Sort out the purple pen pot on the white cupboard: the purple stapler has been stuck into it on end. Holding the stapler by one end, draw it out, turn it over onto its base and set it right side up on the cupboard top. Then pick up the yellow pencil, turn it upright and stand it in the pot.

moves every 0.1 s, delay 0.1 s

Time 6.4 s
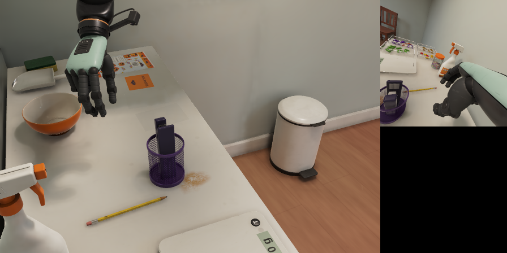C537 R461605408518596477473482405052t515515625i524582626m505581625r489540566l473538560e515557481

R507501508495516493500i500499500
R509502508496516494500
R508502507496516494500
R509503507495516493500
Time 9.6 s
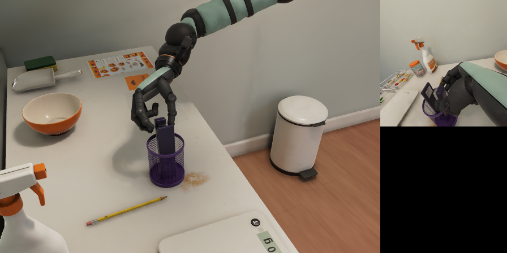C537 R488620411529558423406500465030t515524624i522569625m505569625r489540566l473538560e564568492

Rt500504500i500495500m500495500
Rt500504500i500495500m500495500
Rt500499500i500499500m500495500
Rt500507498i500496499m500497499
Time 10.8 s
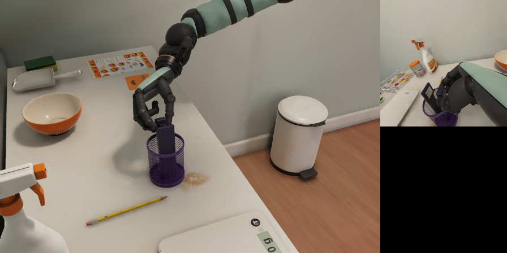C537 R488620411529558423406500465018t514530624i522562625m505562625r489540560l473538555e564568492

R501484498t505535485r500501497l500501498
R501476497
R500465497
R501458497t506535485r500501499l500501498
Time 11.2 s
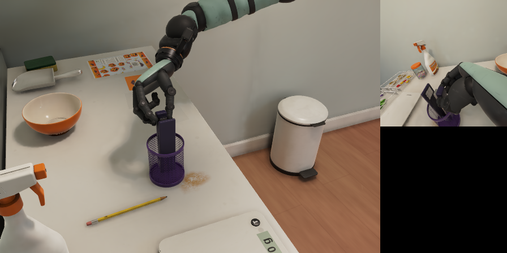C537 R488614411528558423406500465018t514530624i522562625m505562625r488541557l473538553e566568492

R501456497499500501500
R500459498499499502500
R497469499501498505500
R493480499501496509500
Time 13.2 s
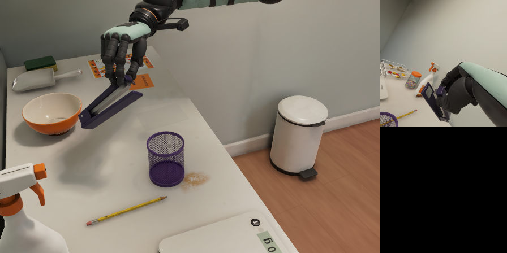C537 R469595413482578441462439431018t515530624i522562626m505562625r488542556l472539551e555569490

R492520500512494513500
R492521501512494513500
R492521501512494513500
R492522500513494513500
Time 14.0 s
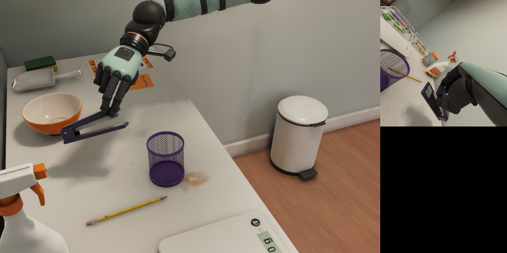C537 R461615415458585468499464407018t515530624i522562626m505562625r488542556l472539551e548568488

R493522501513494513500
R493522501513494513500
R492521500512494513500
R493522501512494512500
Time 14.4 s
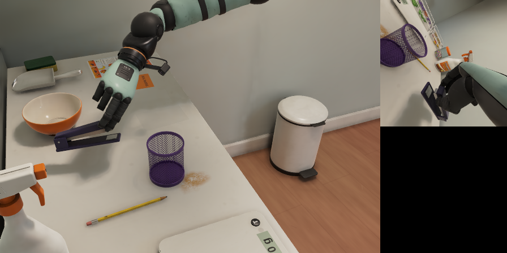C537 R457623416446581478511481402018t515530624i522562626m505562625r488542556l472539551e547568487

R494518501510495511500
R496513500507497508500
R498507501504499505500
R499501500
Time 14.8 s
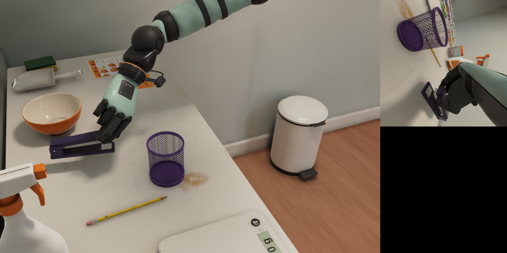C537 R455632416435575486520498402018t515530624i522562626m505562625r488542556l472539551e546568486

hold
R500499500500500500500
hold
R499500500
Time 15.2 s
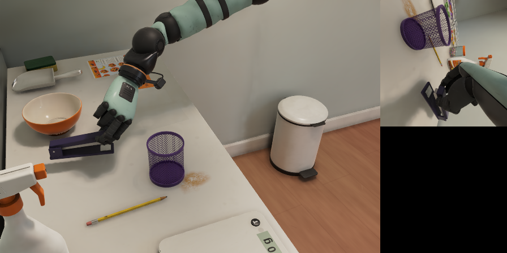C537 R454632416434574487520500402018t515530624i522562626m505562625r488542556l472539551e546568486

R499504500500500500500
R500509500500500499500
R500513500
R500515500500500499500
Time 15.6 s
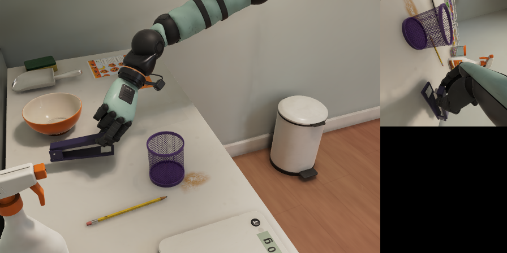C537 R454635416435575487520500402018t515530624i522562626m505562625r488542556l472539551e544567486

R500513500
R500508500
R500505500
R501504499
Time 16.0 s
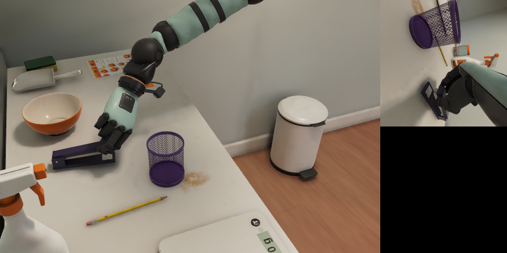C537 R454640417436575487520500402018t515530624i522562626m505562625r488542556l472539551e543567485

hold
hold
R500500501
hold
R500501500500500499500t504526490i499485495m500487494r500501500l500501500
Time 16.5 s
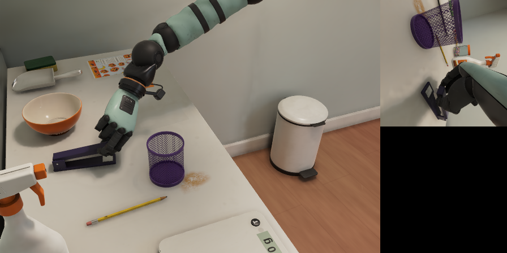C537 R454641416436575487520500402018t515530624i522562626m505563625r488542556l472539551e542567485

R500500500t501509497i500495498m500495498
Rt500499500i500501500m500501500r500499500l500499500
R500499500r500499500l500499500
R500498500i500501500m500501500
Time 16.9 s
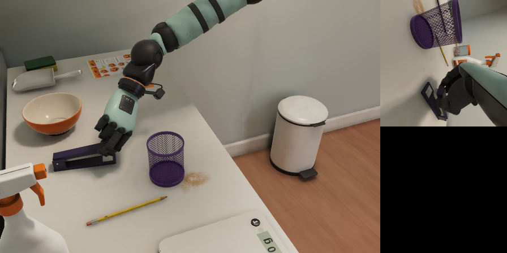C537 R454641416436576487520499402021t515528624i522564626m505564626r488542556l472539551e542567485

R501493500t500500499i500501500m500501500
R502487501t500498500i500503500m500503500
R503481501t500494500i501507500m500506500r500499503l500499502
R504477501t500492500i501509499m500508499r500499505l500499505
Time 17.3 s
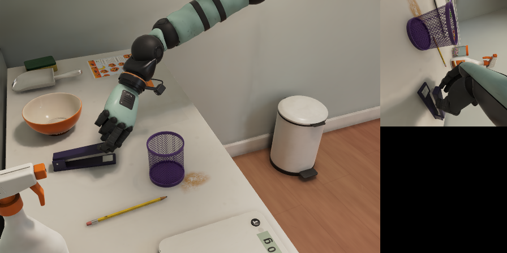C537 R455636417436576487520499402025t515526624i522566626m505566626r488542556l473539551e544567485

R503478500t500491500i501510499m500510499r500500507l500500506
R503484500i501507500r500499506l500499505
R501491500r500499505l500499503
Rl500499502
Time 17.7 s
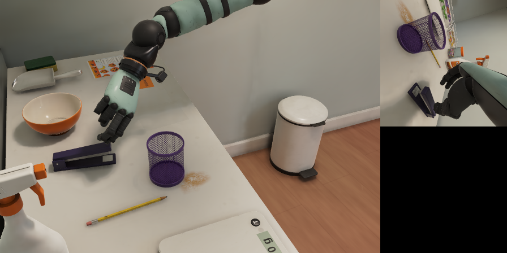C537 R456628417436576487520499402046t515517624i523578625m505577625r489540565l473537558e548568487

hold
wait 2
Rt500497501i500504501m500496499
Rt500488502i501513502m500480488
Rt500479501i502520501m500472472
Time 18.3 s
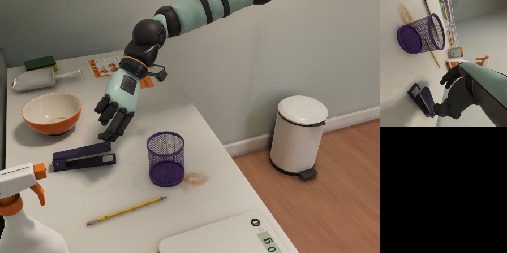C537 R456628417436576487520499402050t515512625i524583627m505570622r489540566l473537559e548568487

Rt500476498i502519499m500474458
Ri501514497m500485467
hold
Rm500498493
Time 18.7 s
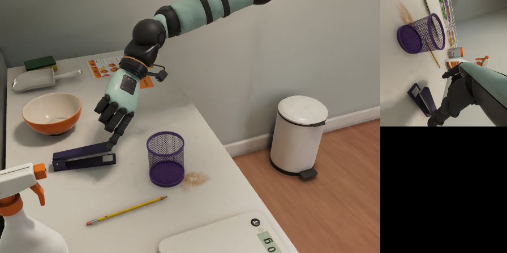C537 R456628417436576487520499402069t515490624i526603625m505544581r489540566l473537559e548568487

Rm500500495
R500499499t501501500i500498500m500501496
R500494490501500496500t500504501i499495501
R501488480502499491500t500507501i499492501
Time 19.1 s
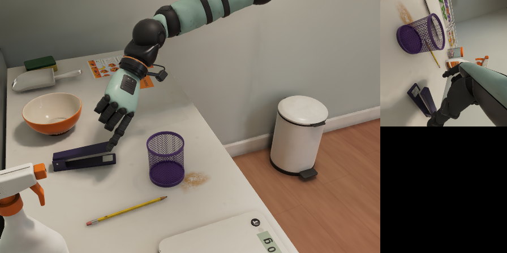C537 R457628416437577487520499402069t515489623i526603625m505543575r489540566l473537559e548568487

R500482469503499487500t500510501i499491501
R501479464505498484500t500511500i499490500
R501477460505498483500t500511496i499489495
R501477459505499482500t500511491i499489491
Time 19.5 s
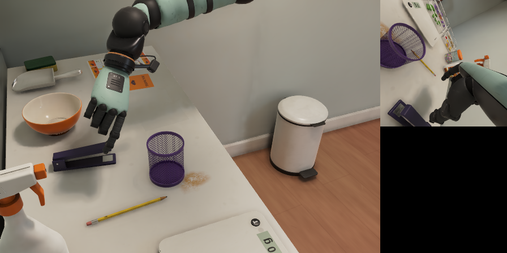C537 R457620402454588490522500402051t515501624i525591626m505544575r489540566l473537559e536565480

R502477459505499481500t500510487i499490487
R500477459504498482500t500510487i499491488
R501479461504498483500t500510492i499491493
R502480463504498483500t500510496i499491497
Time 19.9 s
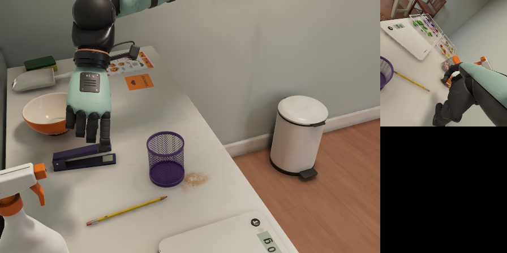C537 R459611385479598495524501403030t515515610i524577611m505544575r489540566l473537559e515554466

R501482468503499485500t500510499i499490499
R501485475503499489500t500509500i499495500
R502492486502499493500i499495500
Rt500496500i500499500
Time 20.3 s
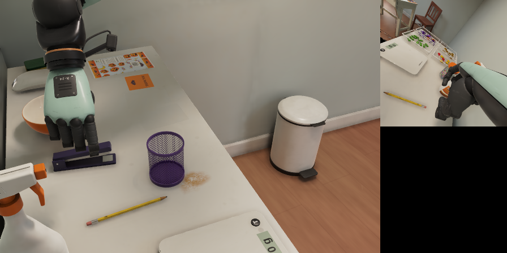C537 R460604372499600500526500403014t515527608i523567610m505544575r489540566l473537559e498535451

Rt501501498i500492497m500500498r500501498l500501499
Rt500496500i500498500m500500499r500500501l500500501
Rt500502500r500500501l500500501
R500502500t500501500i500499500m500500501r500500501l500500501
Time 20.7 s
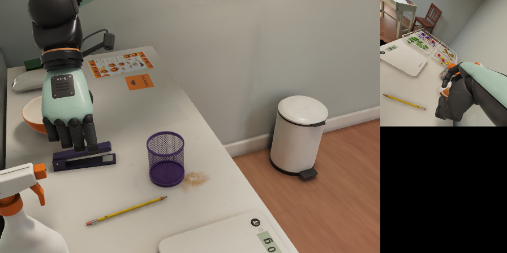C537 R460603372500600500526500403012t516526608i522562609m505544573r489540566l473537559e497532450

R500506500t501510497i499492496m500500498r500500498l500500498e500506500
R500512500t500501500i500501500m500500501r500500499l500500499e500514500
R500519500t500501500i500502501e500520500
R500524500t499498502i500506503r500500501l500500501e500521500
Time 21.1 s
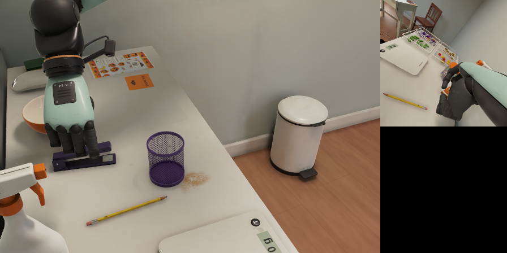C537 R460608372500600500526500403006t516531607i522560608m505544573r489540565l473537558e497535450

R500526500e500520499
R500523500e500519499
R500520499e500520500
R500520499e500521500
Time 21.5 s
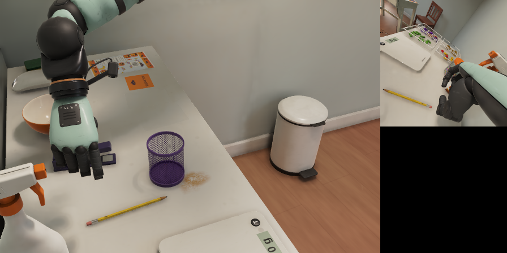C537 R460619372500600500526500403009t515530609i522564610m505544574r489540566l473537559e497546450

R500520500e500521500
R500520500e500520500
R500520500e500520500
R500520500e500520500
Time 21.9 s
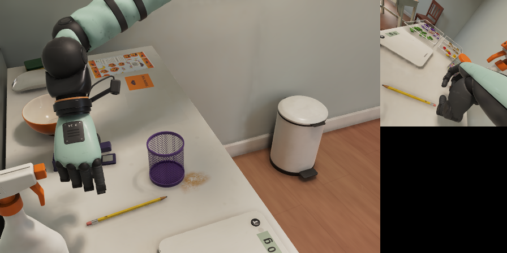C537 R460627372500600500526500403009t515530609i522564610m505544574r489540566l473537559e497552450

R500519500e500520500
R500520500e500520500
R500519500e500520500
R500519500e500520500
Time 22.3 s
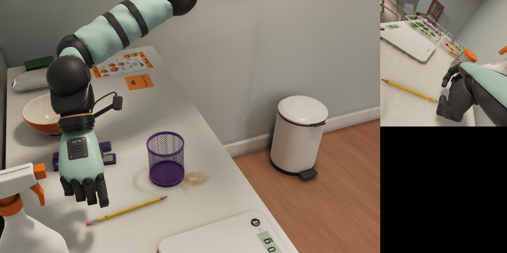C537 R460636372500600500526500403009t515530609i522564610m505544574r489540566l473537559e497561450

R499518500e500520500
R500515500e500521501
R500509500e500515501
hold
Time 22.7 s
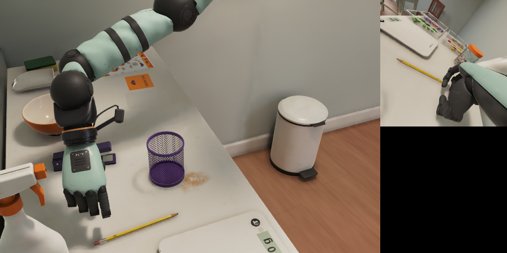C537 R460643372500600500526500403009t515530609i522564610m505544574r489540566l473537559e497572450

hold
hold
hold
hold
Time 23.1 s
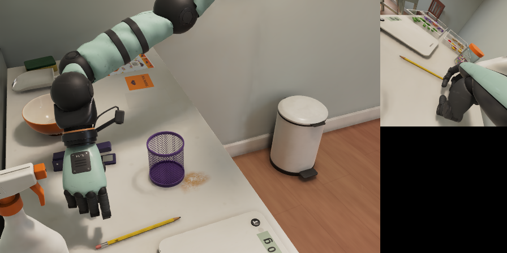C537 R460643372500600500526500403009t515530609i522564610m505544574r489540566l473537559e497572450

B507501500
B521504500
B534506500
B537506500
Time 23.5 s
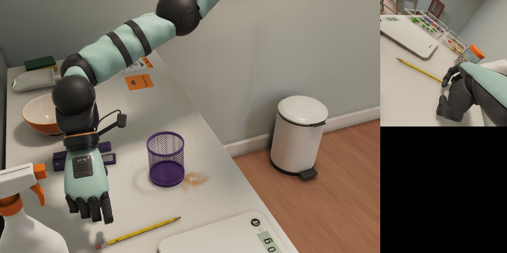C537 R464644365500600500526500403009t515530609i522564610m505544574r489540566l473537559e501572443

B529505500
B514502500
hold
hold
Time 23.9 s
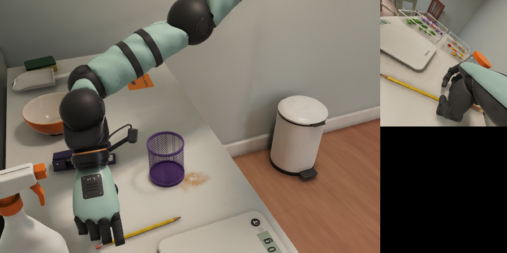C537 R468644357500600500526500403009t515530609i522564610m505544574r489540566l473537559e504572435

hold
hold
hold
R500507500
R500513500
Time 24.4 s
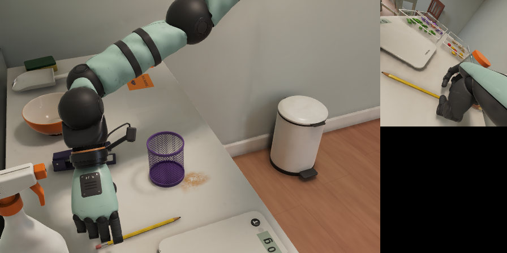C537 R467644358500600500526500403009t515530609i522564610m505544574r489540566l473537559e504572436

R501516500500501500500
R500516500
R501513500
R500508500t500504500i500498500
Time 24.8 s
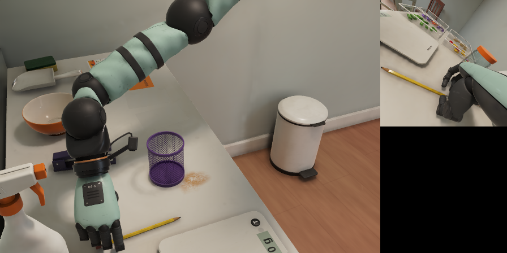C537 R468650358500600500525500403009t515530609i522564610m505544574r489540566l473537559e504571435

R500505500t500507500i499495500
R499504500
Rt500503500i499495500
R500501500t500501500i499495500
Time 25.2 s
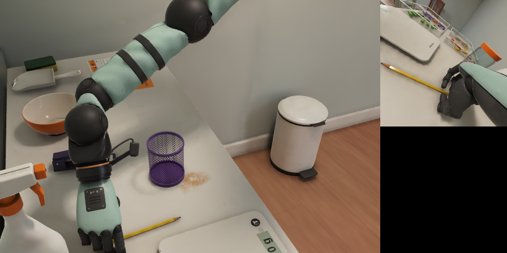C537 R468653358500600500525500403002t515535608i522560610m505544574r489540566l473537559e504570434

Rt500501500i499495500
Rt500502500i499495500
Rt500503500i500497500
Rt501501499i500498499m500500499
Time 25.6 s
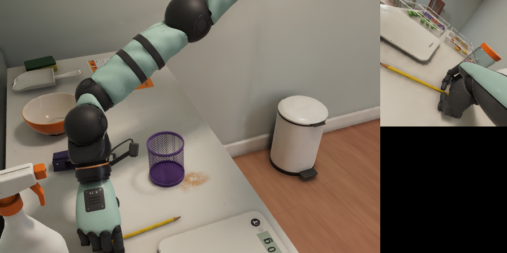C537 R467653357500600500525500403000t515537609i522554610m505544574r489540566l473537559e504570434

Rt501503498i500497497m500500497r500500497l500500498
hold
R500498501t501504498i500496498m500500497r500500497l500500497
R500495500m500500497r500500497
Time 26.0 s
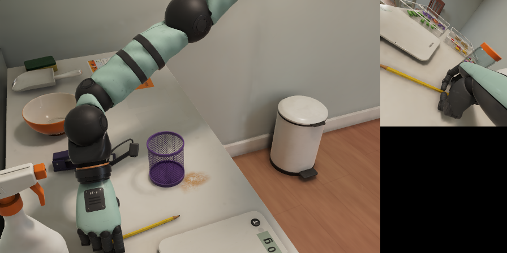C537 R467653358500600500525500403000t516537608i521554609m505544572r489540564l473537558e504570434

R500491500m500500497l500500498
R500487499t500503499m500500497r500500497l500500498
R500481500
R500476500m500500497r500501498l500501498
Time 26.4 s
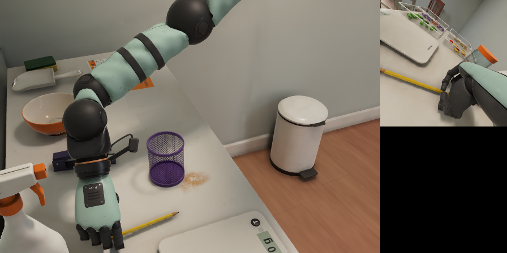C537 R467649358500600500525500403000t516538608i521553609m505544569r489540560l473537555e505572435

R500475500
R500479500
R500488500t501504499i500496498m500501498r500501499l500501499
hold
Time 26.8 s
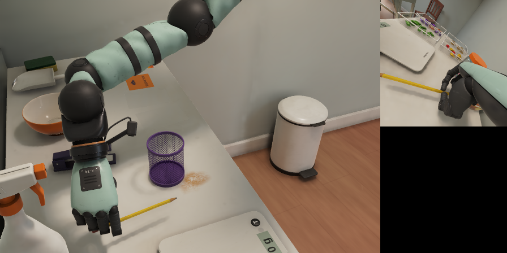C537 R468639358500600500525500403000t515538608i521553609m505544566r488541559l473538553e505573436

hold
R500500500
R500498501
R502491504498502503500
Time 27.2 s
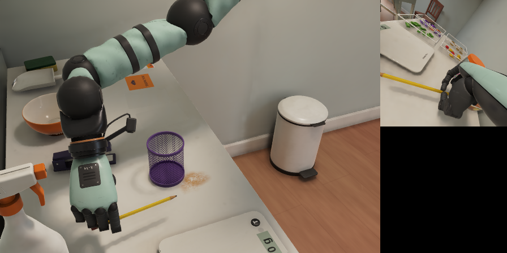C537 R468638358500600500525500403000t515538608i521553610m505545564r488542558l472539553e504572436

R504484507497504507500
R507480511496505509500
R506475512495505510500
R507473514495505511500
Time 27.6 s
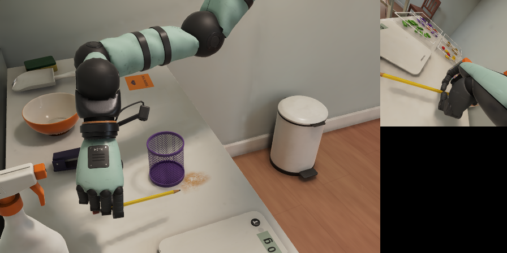C537 R469630361489599495520497402000t515538608i521553610m505545564r488542558l472539553e511582441

R508469515495506513500
R508467516494507514500
R508466517493508515500
R508466517493508515500
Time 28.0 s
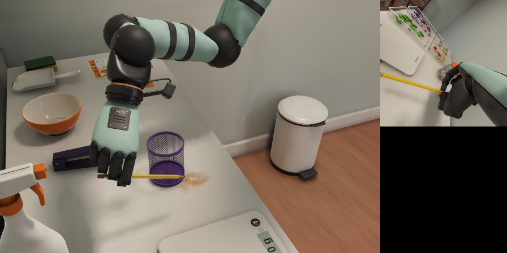C537 R472616367468594489511492401000t515538608i521553610m505545564r488542558l472539553e522592449

R509467516494507514500
R508470516494505514500
R509475517493502515500
R509482519493499515500
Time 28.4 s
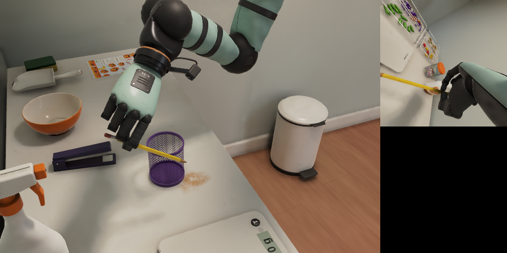C537 R475602374447583484504484401000t515538608i521553610m505545564r488542558l472539553e533600455

R509488520493496515500
R507491520493495515500
R507493520493494516500
R507494519493493516500
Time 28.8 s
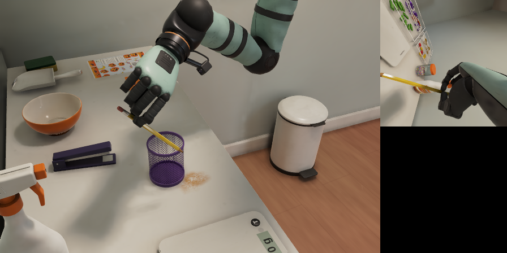C537 R478596382432568473515476404000t515538608i521553610m505545564r488542558l472539553e549606466

R508494520494493515500
R507494520494493515500
R507494519493493515500
R507495519493493515500
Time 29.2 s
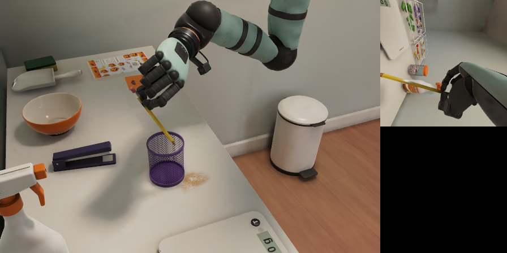C537 R481592390422547459531473409000t515538608i521553610m505545564r488542558l472539553e563608475

R507494519493493515500
R506495517494494513500
R505496513495495510500
R503497509497496507500
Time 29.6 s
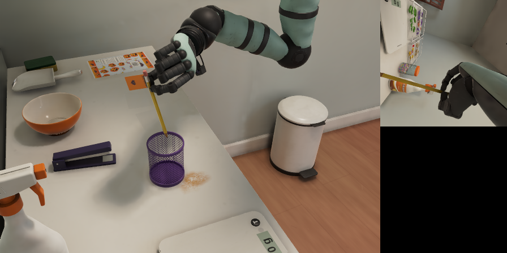C537 R485589398419526448545472415000t515538608i521553610m505545564r488542558l472539553e573608478

hold
R499500501499500501500
hold
hold
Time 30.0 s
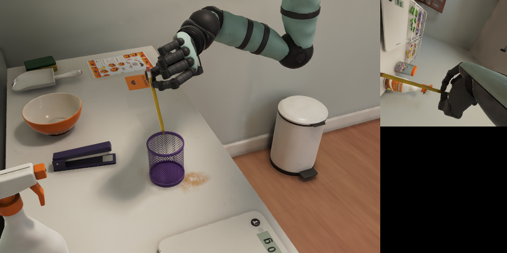C537 R485588399419520446549473417000t515538608i521553610m505545564r488542558l472539553e574608478

R499510499
R498520498
R498528498499500501500
R497532498
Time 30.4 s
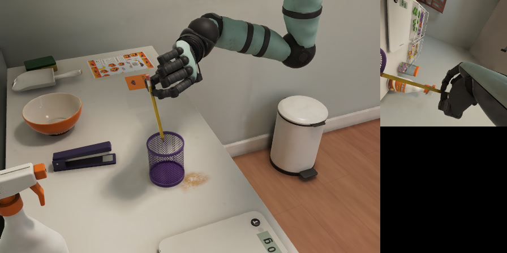C537 R484595399419520445549472417000t515538608i521553610m505545564r488542558l472539553e577608478

R497535498499500500500
R497534498499500500500
R497532498499500501500
R498529498
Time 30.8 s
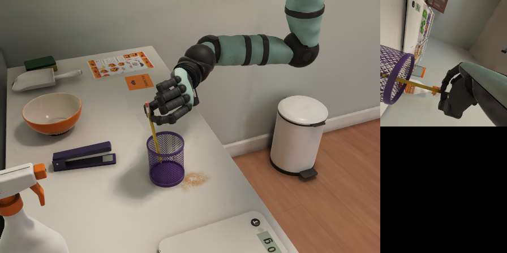C537 R483609398418518445549472418000t515538608i521553610m505545564r488542558l472539553e578608479

R498521499499501500500
R499513499
R500508499
R499505500
